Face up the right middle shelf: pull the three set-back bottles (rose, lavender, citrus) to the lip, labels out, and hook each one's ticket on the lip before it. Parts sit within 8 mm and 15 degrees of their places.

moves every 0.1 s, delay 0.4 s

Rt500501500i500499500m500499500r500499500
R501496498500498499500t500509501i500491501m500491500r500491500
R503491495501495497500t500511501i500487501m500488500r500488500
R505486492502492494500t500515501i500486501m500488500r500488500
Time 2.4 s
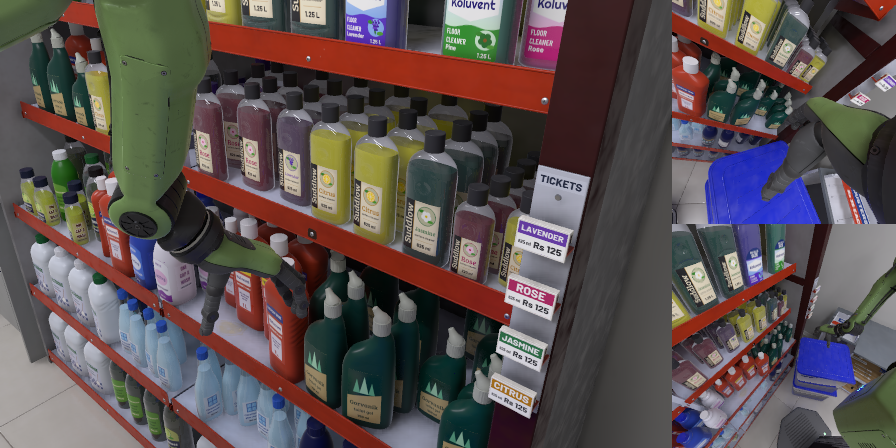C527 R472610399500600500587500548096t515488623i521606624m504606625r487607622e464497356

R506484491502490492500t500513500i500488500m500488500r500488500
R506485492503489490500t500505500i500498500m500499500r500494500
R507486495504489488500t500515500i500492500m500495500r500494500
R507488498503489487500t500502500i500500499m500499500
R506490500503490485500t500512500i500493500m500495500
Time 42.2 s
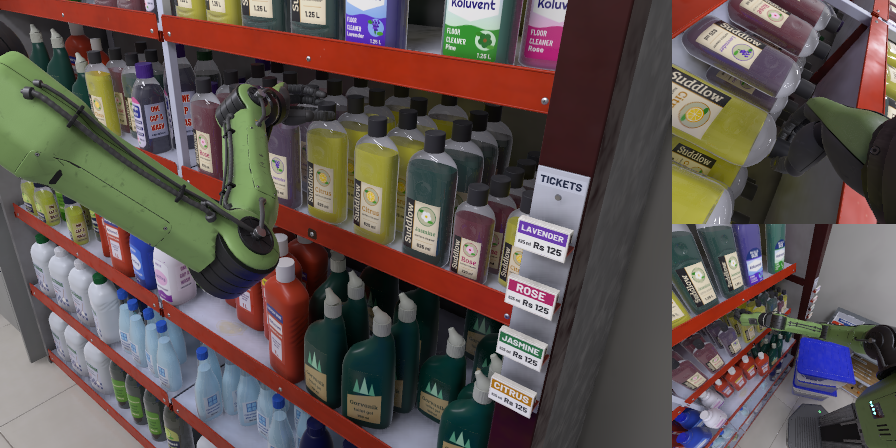C527 R493575511588518545455500589029t517524624i522567626m505568625r487561621e467588401

hold
Rt498523493
hold
hold
hold
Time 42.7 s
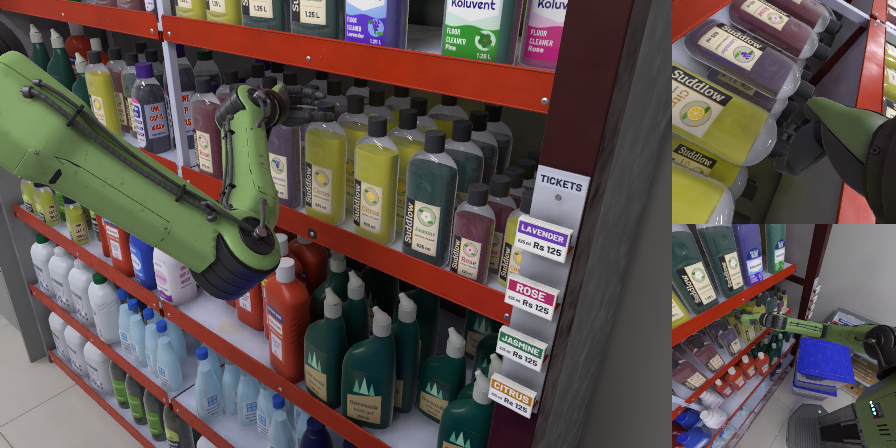C527 R492575511587518545454500589028t516524624i521567626m505568626r487561621e468588399

hold
hold
Rt499522494i499484495
hold
hold
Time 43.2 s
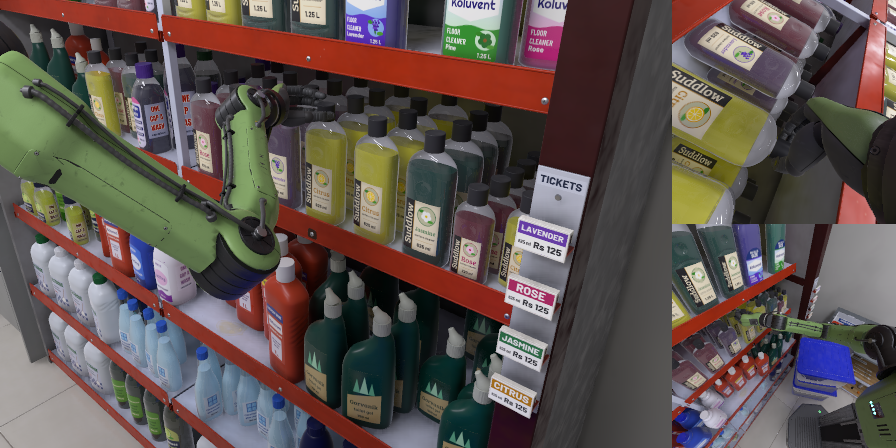C527 R492575511587518545454500589028t516524624i521567626m505568626r487561621e468588399

hold
hold
hold
R498499499
R498500499
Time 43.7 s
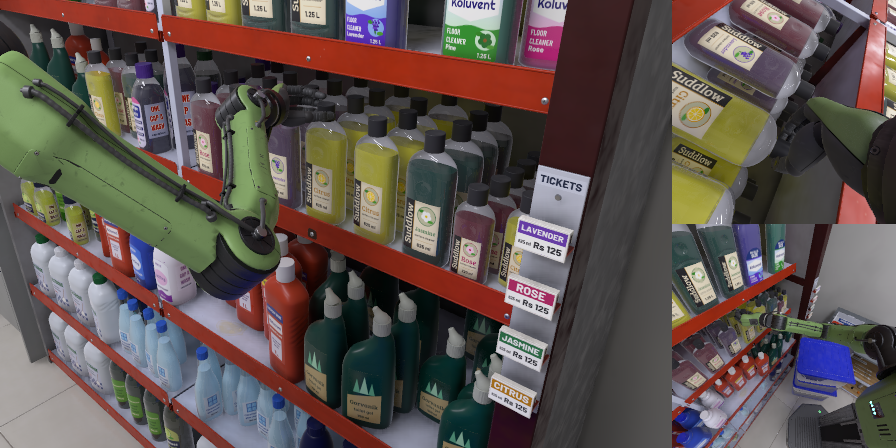C527 R492575511587518545454500589029t516524625i521567626m505568626r487561621e468588399

R499501499500499500500
R499501499
R499501498
R498501498500499500500
R499501499
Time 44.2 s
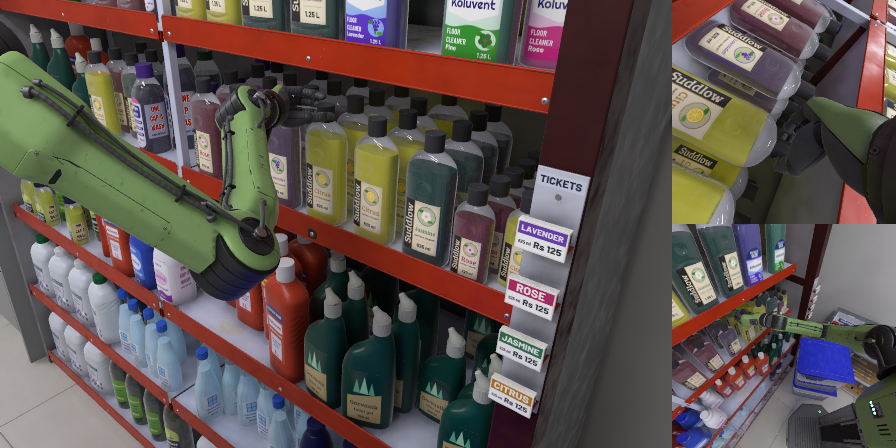C527 R492576511587518545454500589029t516524625i521567626m505568626r487561621e468588399

hold
hold
R500499500500500500500
hold
hold
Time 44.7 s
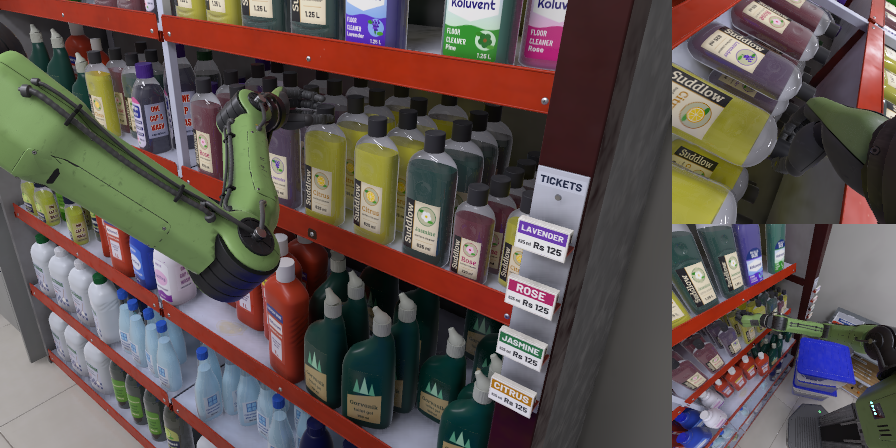C527 R492577511587517547453500588029t515524624i521567626m504568626r487561621e468588398

R499499499
R499500499t500519495i500486496m500494498
Rt500508498i500494499m500498499
Rt500499500i500501500m500501500
Rt500498500i500502500m500502500r500502500
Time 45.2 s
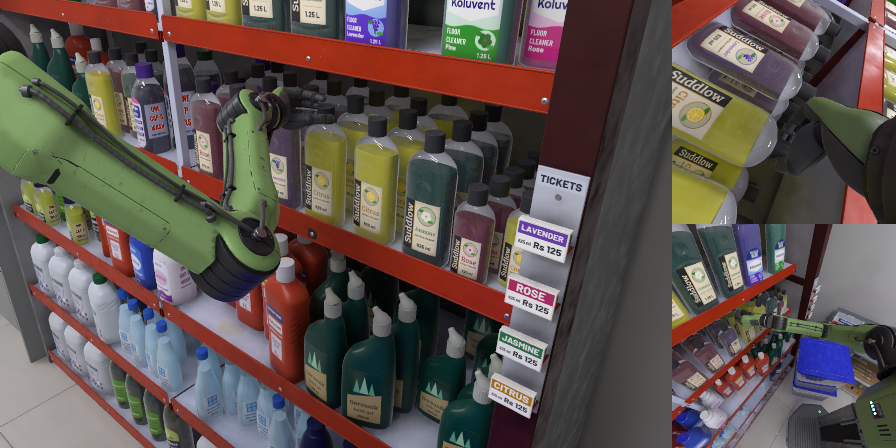C527 R492577511587518547453500588029t515524624i520567626m504568626r487561621e468588398

Rt500497500i500503500m500503500r500504500
Rt500496500i500503500m500504500r500505500
Rt500494500i500509499m500507500r500510500
Rt500496500i500507499r500511500
Rt500498500i500504499m500503499r500510500
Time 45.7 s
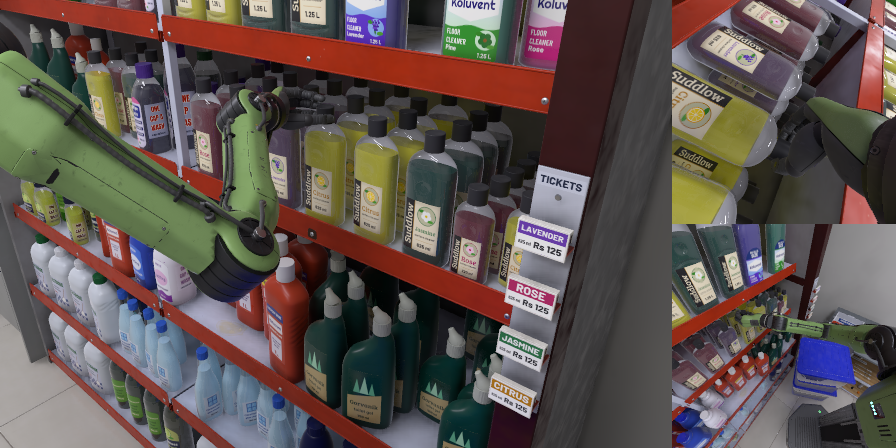C527 R492577511587517547453500588033t515522625i521570626m504570626r487562621e468588398

hold
Ri500499500
R496500497500499500500i500499500
R491501493499498500500
R485501487499497500500
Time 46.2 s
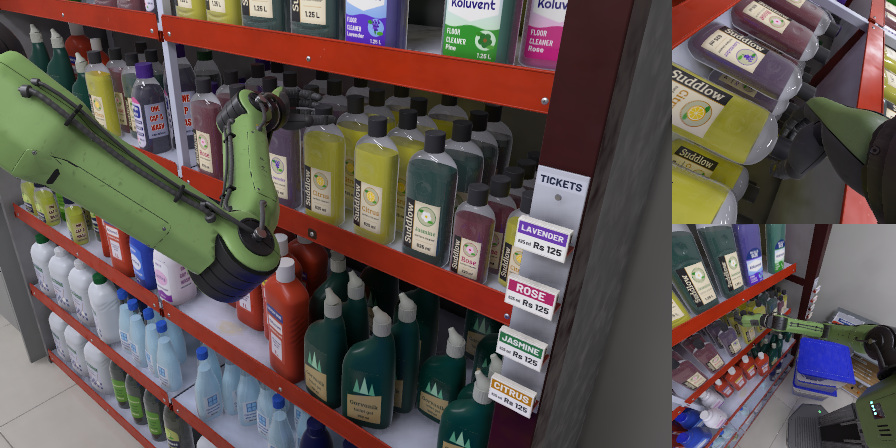C527 R492577511587517547453500588045t515517624i521578625m504577626r487575621e468588398

R480500483498496501500
R480500483498497501500
R483500486498498501500
R489500492
hold
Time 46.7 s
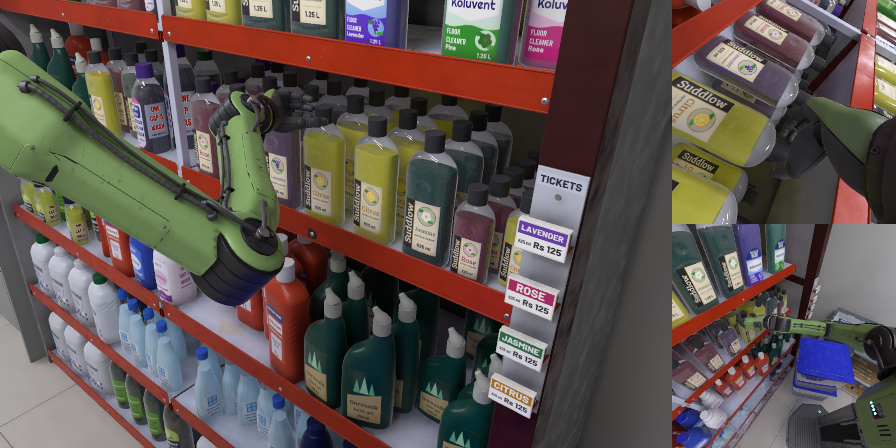C527 R487577507585518550449501586045t515517624i521577625m504576625r487577621e470586395

hold
hold
R500500499
B500500498
B500500489
